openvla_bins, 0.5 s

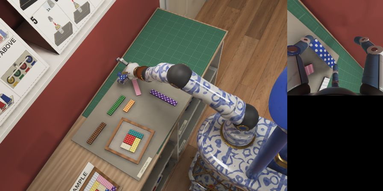R -109 -145 1681, -53 -17 83, 35 -94 3, 116, tips 0 -69 147, 54 31 147, -58 35 147. Base. Camera 1447, -9 -49 -86

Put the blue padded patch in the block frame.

123 198 77 127 119 111 207 128 127 128 129 129 128 127 129 127 128 128 128
